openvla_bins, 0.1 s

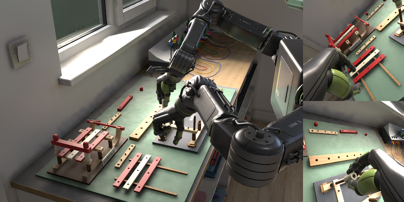R 49 3 1273, 2 89 46, -38 -42 83, 8, tips 16 36 125, 25 58 126, 6 60 125, -10 42 56, -22 42 51. L 53 114 1036, 2 89 46, 84 23 -48, 17, tips 15 -25 124, 15 -69 125, 6 -44 74, -10 -40 66, -21 -39 59. Base. Camera 763, -2 -89 -46

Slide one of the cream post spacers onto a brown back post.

128 129 129 130 127 129 0 128 128 128 128 128 128 128 128 128 128 128 128 128 128 128 128 128 128 128 128 128 46 128 128 128 128 128 128 128 128 128 128 128 128 128 128 128 128 128 128
